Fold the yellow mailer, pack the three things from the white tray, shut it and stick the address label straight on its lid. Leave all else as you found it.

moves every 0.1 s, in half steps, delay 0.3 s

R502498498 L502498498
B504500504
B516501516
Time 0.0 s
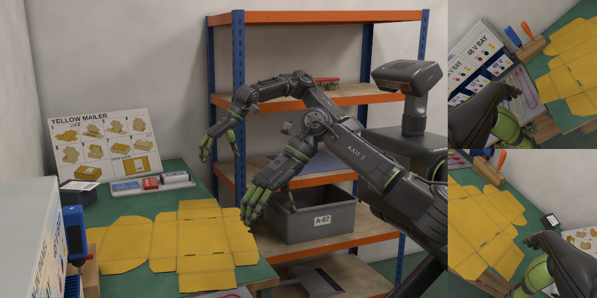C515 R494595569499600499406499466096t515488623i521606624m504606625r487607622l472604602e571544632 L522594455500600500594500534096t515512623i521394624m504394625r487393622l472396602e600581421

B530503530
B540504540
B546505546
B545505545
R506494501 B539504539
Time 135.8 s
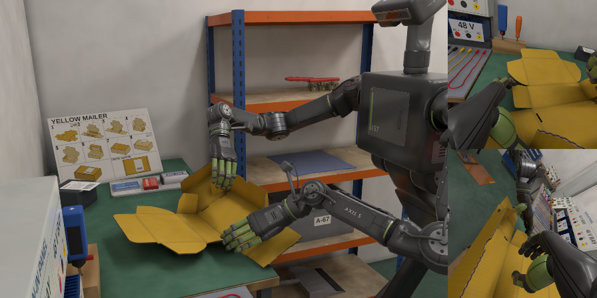C515 R496606532479597488534496406032t516527623i521572625m504575624r488578622l472580609e546579609 L512626497464571561584498554096t515537606i521371607m504370608r487369605l470376585e609605430

R506562499
R504546499
R504532499
R504526501
R504526501
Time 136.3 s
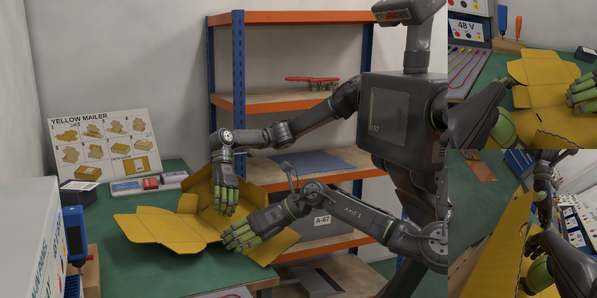C515 R497627532479597488534496406045t515517624i521577625m504577625r488578622l472580609e551588609 L512626497464571560584498554096t515537606i521371607m504370608r487369605l470376585e609605430

R502526500
R502524500
R504514501t501499500
R504514501
Rt502499501
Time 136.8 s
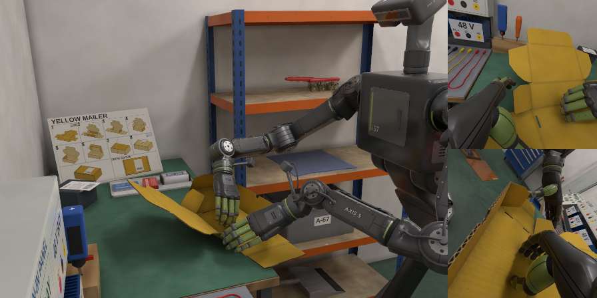C515 R497634532479597488534496406045t515517624i521577625m504577625r488578622l472580609e552591608 L512626497464571560584498554096t515537606i521371607m504370608r487369605l470376585e609605430

hold
Rt503499501 L500498498
R502510500 L509494486
R500506500498500498500 L516492473e516486473
R497506493498504498500 L519492467
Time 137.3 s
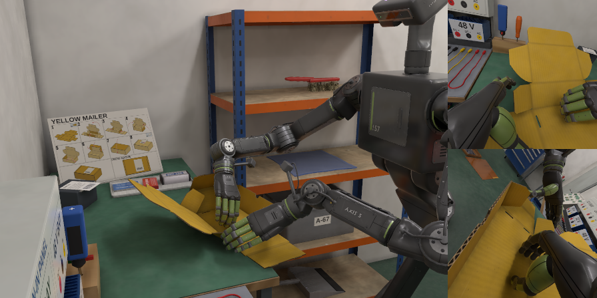C515 R497634532478597489534497406045t514517624i521577625m504577625r488578622l472580609e552591608 L513626496463571561584498554096t515537606i521371607m504370608r487369605l470376585e609604430

R494506489498506498500 L516492473
R493506486498506500500 L512496484
R491508486498506500500
R494508490t498504500
Rt497505500
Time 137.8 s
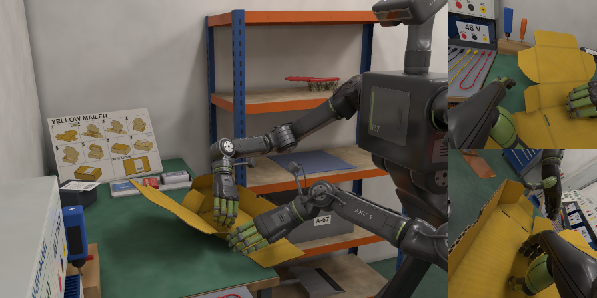C515 R496634530478597490530497405049t518513625i521577625m504577625r488578622l472580609e552591606 L516625490463571560584498554096t515537606i521371607m504370608r487369605l470376585e613602425

Rt496506500 L500498500
Rt495507500
hold
Rt496507500e508514492
Re514528483
R502506498498500500500t498506499e518534475
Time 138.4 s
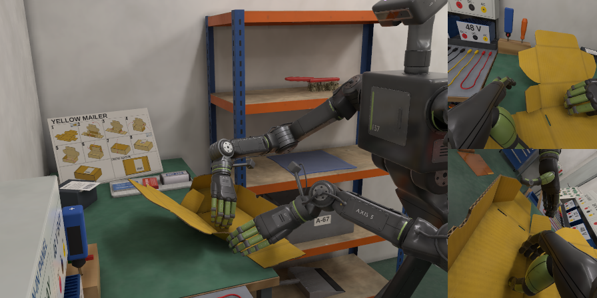C515 R495634529478597491528497404048t517513625i521577625m504577625r488578622l472580609e551591605 L516625490463571561584498554096t515537606i521371607m504370608r487369605l470376585e613602424

Re519536469
Re517532467
Rt501504500
Rt501503500
Rt502503500
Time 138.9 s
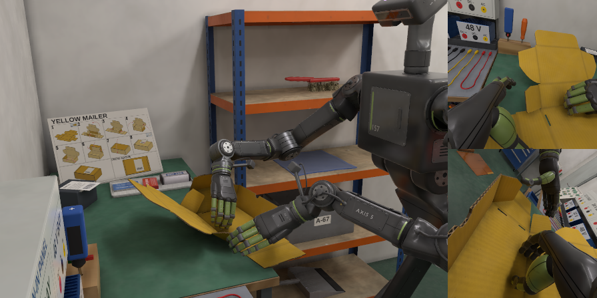C515 R495634529478597490528497404044t513518624i521577625m504577625r488578622l472580609e554597600 L516624490463571560584498554096t515537606i521371607m504370608r487369605l470376585e613602424

Rt502502500
Rt503502500
Ri500500501 Lt500497502i500503502m500502502r500503502l500501502
Rt504501500 L508500502497498503500i500502501m500501500r500504503
Ri500501501 L515500505492494507500t500499501m500501501l501502502
Rt504501500 L521500507492494508500t500497504i500504504m500505504r500504504l501503504
Rt504501500 L521500507492494510500t500495505i500505505m500506506r500504504
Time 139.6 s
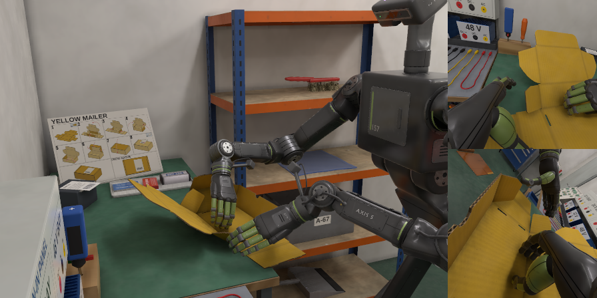C515 R495634529478597490528497404044t513518624i521577625m504577625r488578622l472580609e555599598 L516625490463571560584498554096t515536607i521372608m504371609r487371606l470377586e613602424

Rt504500500 L519500506490492510500t500492507i500501501m500501501r500503503
Rt505500500i500502500 L519500508490492508500t500489506i500505502m500503501r500504503l501503503
L519502508492494508500t500499501i500505504m500505504r500506504l501504504
Rt505499500 L519504508492494508500t500496503i500507506m500509508r500508505l501506505
L516506510494494507500t500495503i500509507m500510508r500505504e512512513
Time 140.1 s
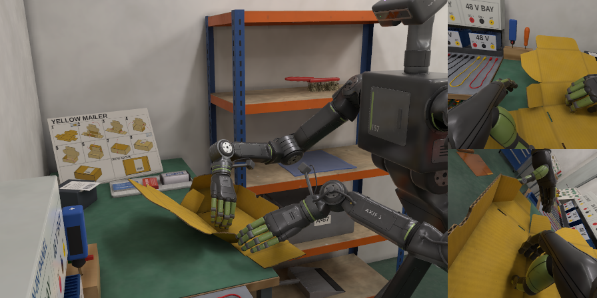C515 R495634529478597489528496404044t514518624i521576626m504577625r488578622l472580609e555599598 L521625491454572551580510559096t515529614i521376612m504375613r487376611l471381590e618606427

Ri499502500 L514508509494494507500t500492504i501507504m500507504r500506504l500506505e510512512
R506478501 L512512511495494505500t500493503i500506503m500506503
R507442504t505499501 L510516512497496505500t500494504i500506504m500505503r500507504l500506505
R509418506497506495500t500499501 L509516514499496506500t500495504i500508505
R516422512498514489500t497500501i501498500m500499500l500499500 L510516512499496504500t500494503i500504503m500504503r500505503l500505503
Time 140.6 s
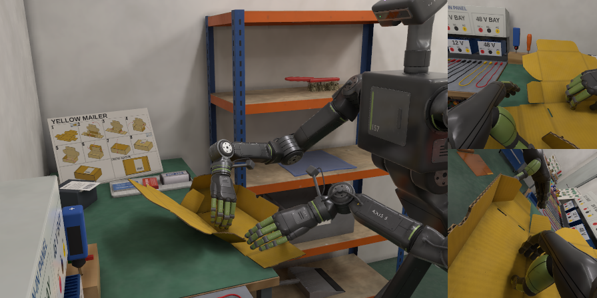C515 R495634529478597490528496404045t516517624i521577626m504577625r488578622l472580609e555599598 L525627493446572543576519563096t515519619i521387620m504386621r487385617l472388597e622610431

R517440514498520483500t496501500 L508510508t500495502i500505502m500505502r500505502l500505503
R517458516497524477500 Lt500498501i500502501m500501500l500503502
R517474516497526475500 Lt500491503i500506502m500502500
R519480516497526475500i500499500m500499500r500499500l500499500e509506506 Lt500499500i500499500
R521484517497526477500 Li501500500m500503501
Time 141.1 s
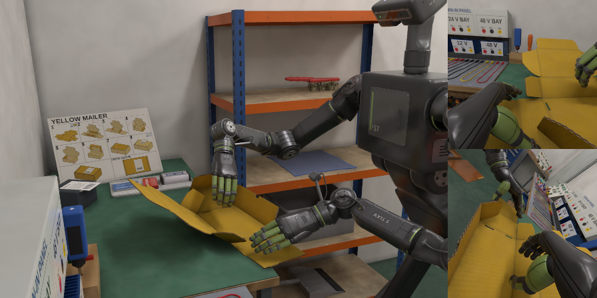C515 R498616531486599490516492402045t516517625i521577626m504577625r488578622l472579609e553595602 L527631496442571541573522564096t515512623i521394624m504393625r487393621l472396602e624614436

R521486517496528479500t500501500i500499500r500498500 Li500498499
R523486517494530480500
R527488518491530484500t500502500i500499500m500499500r500498500l500499500
R531494519492532488500
R533498519492534492500t500502500i500498500m500498500l500498500
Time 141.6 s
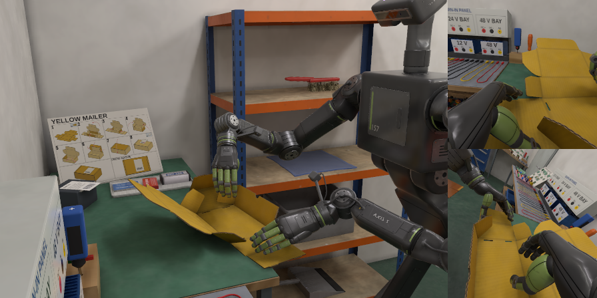C515 R504612536506599487488488401043t515518625i521576626m504576625r488576622l472578609e556596605 L526631496442571541573522564096t515510623i521398626m504395625r487395622l472397603e625614436

R535498518489534495500r500499500
R535500518490534498500t500502500i500498500m500498500r500498500l500498500
R537502516490532498500
R537502516490532500500t500502500i500498500m500498500l500498500
R537502516490534500500
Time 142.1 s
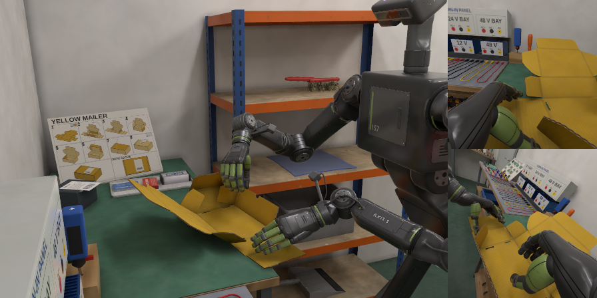C515 R512611541509596475456481412039t515520625i521574626m504574625r488575622l472576609e568602615 L526631496442571541573522564096t515510623i521400626m504396625r487395622l472397603e625614436

R537502516490534500500t500502500r500499500
R537504516490534500500i500499500
R536504514490534500500
R527500510492522500500
hold
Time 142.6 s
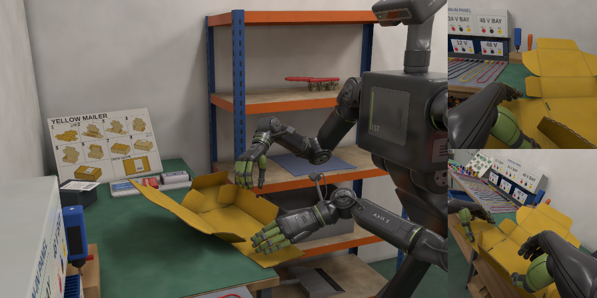C515 R521612546499593464431474433034t515522625i521572626m504572625r488573622l472574609e587607623 L526631496442571541573522564096t515510623i521400626m504396625r487395622l472397603e624614436

R502500500500502500500
hold
hold
R499514496m500499500r500499500l500499500
R493530492t500501500i500499500l500498500e505512487
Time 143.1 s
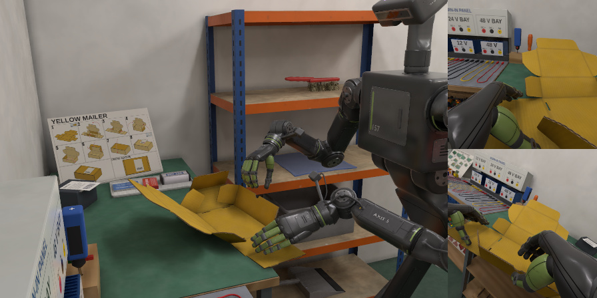C515 R525612548494591460422471445033t515523625i521571626m504572625r488572622l472574609e599610623 L526631496442571541573522564096t515510623i521400626m504396625r487395622l472397603e624614436

R492536492e508512483
R492534492t500502500i500498500r500499500
R492534492t500501500i500499500m500499500
R492534492
R495520495
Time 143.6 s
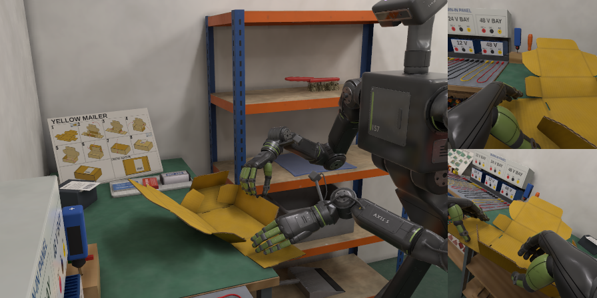C515 R523619547494592460422471445032t516523625i521570626m504571625r488571622l472573609e600612621 L527631496442571541573522564096t515510623i521400626m504396625r487395622l472397603e624614436

hold
hold
Rt499506500i500494500m500495500r500495500l500495500
hold
Rt500506500i500494500m500495500r500495500l500495500
Rt500505500i500494500m499495500r500495500l501494500
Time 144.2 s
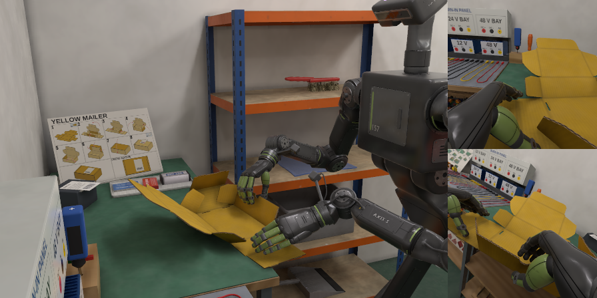C515 R522625545494592460422471445030t516524625i521569626m504570625r488571622l472572609e602613619 L526631496442571541573522564096t515510623i521400626m504396625r487395622l472397603e624614436

Rt500505500i500494500m499495500r500495500l501494500
Rt500505500i500493500m500495500r500495500l500494500
Rt500505500i500493500m500495500r500495500l500495500
Rt500506500i500493500m500495500r500495500l500495500
Rt500506500i500494500m500495500r500495500l500494500
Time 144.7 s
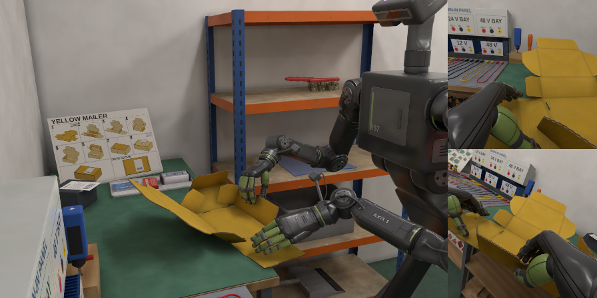C515 R522625545494592460422471445014t515532625i521560626m504562625r488563622l473564609e602613619 L526631496442571541573522564096t515510623i521400626m504396625r487395622l472397603e624614436

Rt500506500m500495500r500495500l500494500
Rt500501499m500494500r500495500
Rt501512496i499492497m500498499r500492500l500494500
Rt503529487i498483493m501495496
Rt506543476i497477489m501493494
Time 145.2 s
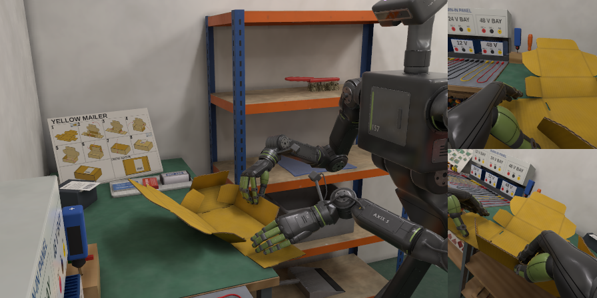C515 R522625545494592460422471445001t515538626i521553626m504555626r488555622l472555609e602613619 L526631496442571541573522564096t515510623i521400626m504396625r487395622l472397603e624614436

Rt507546472i498476488m501492495r501494497
Ri498475487r501493496
Rt506544473
hold
hold
